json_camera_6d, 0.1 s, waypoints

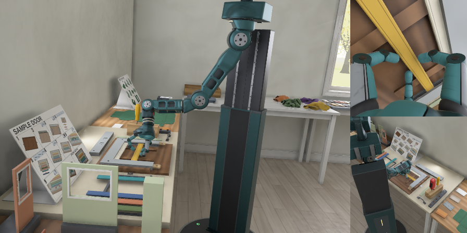R -186 186 1531, -35 91 23, -44 -37 82, 45, tips 0 -31 136, 26 15 136, -27 15 136. Base. Camera 1379, 7 -97 -24
{"arm": {"position": [-0.186, 0.186, 1.531], "rotation": [-0.826, -0.186, -0.532, -0.441, -0.374, 0.816], "gripper": 0.045, "thumb": [0.000, -0.031, 0.136], "index": [0.026, 0.015, 0.136], "middle": [-0.027, 0.015, 0.136]}, "base": [0.000, 0.000, 0.000]}

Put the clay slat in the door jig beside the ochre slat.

{"arm": {"position": [-0.216, 0.184, 1.531], "rotation": [-0.819, -0.205, -0.536, -0.437, -0.384, 0.814], "gripper": 0.045, "thumb": [0.000, -0.031, 0.136], "index": [0.027, 0.015, 0.136], "middle": [-0.027, 0.015, 0.136]}, "base": [0.000, 0.000, -0.001]}
